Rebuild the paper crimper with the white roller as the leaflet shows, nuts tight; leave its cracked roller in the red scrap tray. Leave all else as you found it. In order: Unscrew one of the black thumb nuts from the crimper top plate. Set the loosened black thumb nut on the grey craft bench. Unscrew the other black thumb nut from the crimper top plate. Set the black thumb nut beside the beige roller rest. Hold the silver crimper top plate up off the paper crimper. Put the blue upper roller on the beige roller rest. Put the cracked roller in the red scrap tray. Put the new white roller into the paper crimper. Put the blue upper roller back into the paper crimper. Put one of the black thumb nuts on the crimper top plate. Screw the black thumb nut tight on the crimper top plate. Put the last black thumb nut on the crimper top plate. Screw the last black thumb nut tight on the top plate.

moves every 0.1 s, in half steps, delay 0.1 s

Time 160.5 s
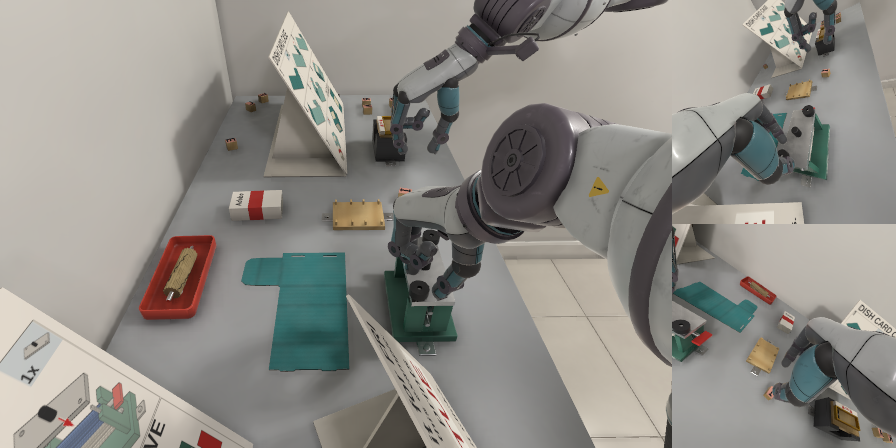C539 R538583412500600501400500499019t521530653i523585655m508554593e655529486 L531593338501600501557500418023t521472652i523412655m508446591e578505211

Lm500500502
L498502498t500498500
L491504493498498500500t500498500
L487506490498486500500
L491504493498460500500e502532502
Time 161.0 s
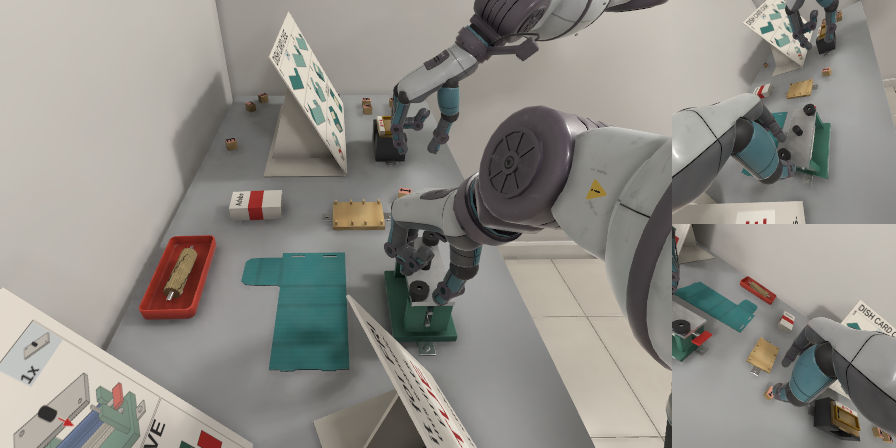C539 R538583412500600501400500499019t521530653i523585655m508554593e655529486 L530594337501600500560499420022t521471653i522412656m508446593e578505211

L497502496498436500500t500499500e499542506
L502500500498418500500
L500498500498406502500
L500500502498398502500e460530562
L500502502498392502500
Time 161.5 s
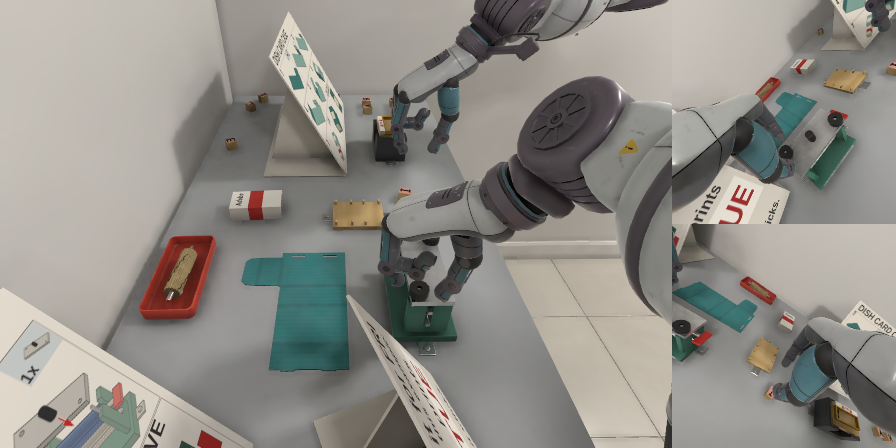C539 R539583412500600501400500499019t521530653i523585655m508554593e655529486 L530594336502600501597498477021t521470653i522412656m508446593e575515217

L500502502496388501500e445528600
L502502502494386501500e442520613
L502500502494400501500t500499500
L502502502494438501500
L500504500
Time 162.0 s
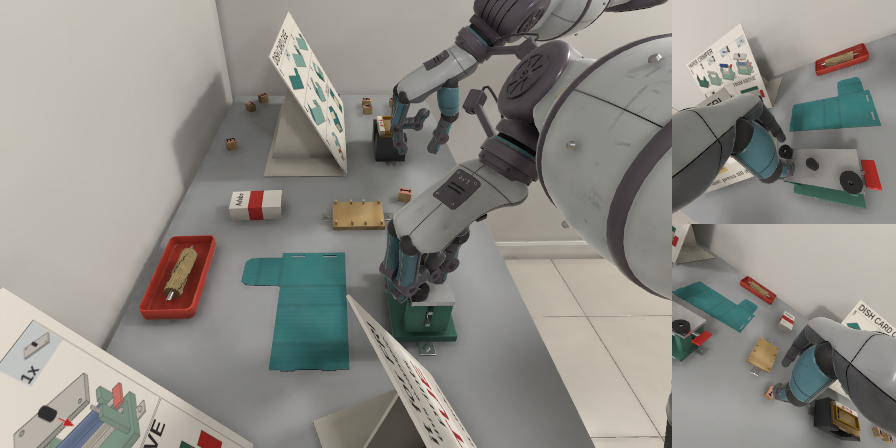C539 R538584412500600501400500499019t521530653i523585655m508554593e655529486 L530594337501600501582498557021t521470653i522412656m508446593e565521238

L498502498
hold
hold
hold
Lt500499500i500503500
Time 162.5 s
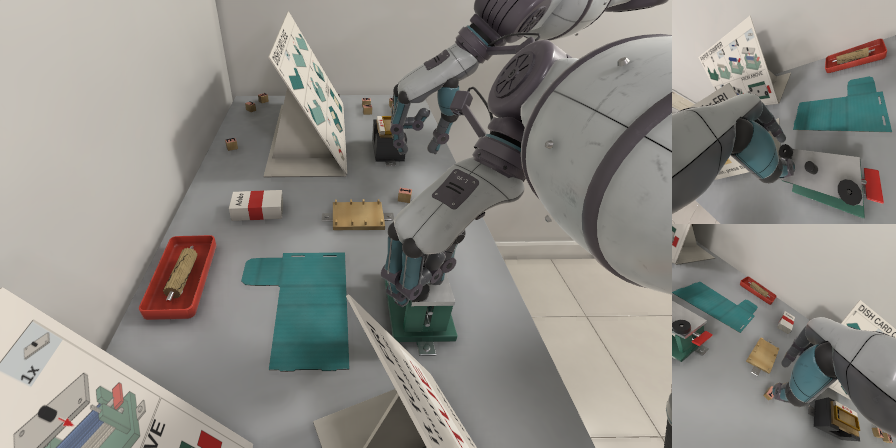C539 R538583412500600501400500499019t521530653i523585655m508554593e655529486 L529594336501600500581499558021t521470653i522412656m508446593e564521239

Lt500497500i501506500
hold
Lt500497500i501506500
Lt500497500i501505500
Lt500497500i501505500
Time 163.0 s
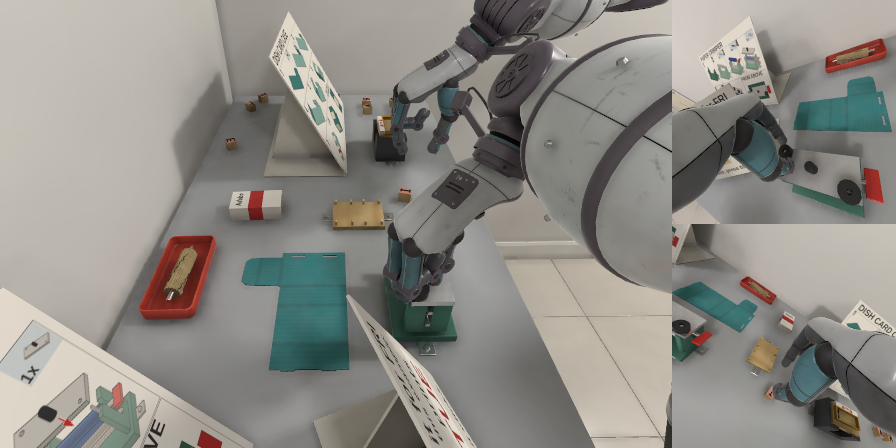C539 R538583412500600501400500499019t521530653i523585655m508554593e655529486 L529594336501600500581499558013t521466653i523419656m508446593e564521240

Lt500497500i501505500
Lt500497500i499500500
Lt500496500i500500499
Lt500496499i501508498m500500499
Lt501488497i503518495m500500496
Lt502480493i504526491
Lt502479493i504526491m500500496
